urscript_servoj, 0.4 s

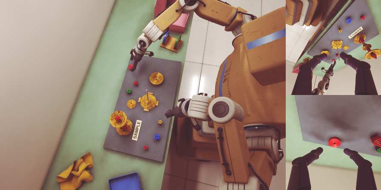R joints 115 15 -126 74 -51 8 57, 590 -200 887, 42 5 -91, -12 99 0, 55, tips 0 -36 146, 0 36 147. L joints 146 33 -93 118 -70 36 46, 341 133 1105, 26 -29 -92, 79 61 3, 34, tips 0 26 146, 0 -24 147. Torso joints 415. Base. Camera 393 382 1853, 11 -37 -92, -99 -9 -8
servoj([2.0016, 0.2575, -2.2031, 1.2940, -0.8914, 0.1396, 0.9908]) # right
rq_move(143) # right
set_thumb([0.000, -0.036, 0.146]) # right
set_index([0.000, 0.036, 0.147]) # right
servoj([2.5443, 0.5802, -1.6207, 2.0669, -1.2304, 0.6237, 0.7987]) # left
rq_move(187) # left
set_thumb([0.000, 0.026, 0.146]) # left
set_index([0.000, -0.024, 0.147]) # left
set_torso([0.415])
set_base([0.000, 0.000, 0.0000])

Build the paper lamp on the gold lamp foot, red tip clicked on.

servoj([2.0031, 0.2578, -2.2027, 1.2944, -0.8921, 0.1402, 0.9907]) # right
rq_move(142) # right
set_thumb([0.000, -0.036, 0.147]) # right
set_index([0.000, 0.035, 0.146]) # right
servoj([2.5762, 0.5112, -1.7337, 2.1364, -1.2439, 0.5652, 1.3168]) # left
set_thumb([0.000, 0.025, 0.146]) # left
set_index([0.000, -0.025, 0.147]) # left
